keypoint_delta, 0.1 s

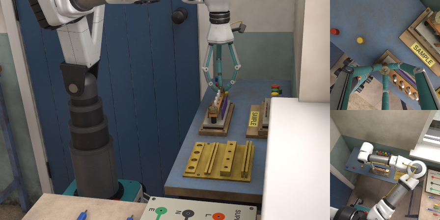R 141 492 1249, 0 100 0, -2 0 -100, 17, tips 0 -14 200, 13 6 200, -13 9 200. Base. Camera 569, -3 41 91, 100 7 0

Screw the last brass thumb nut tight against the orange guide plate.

R500500499499501495499501504t500500499i501500500m500501500 B500500500
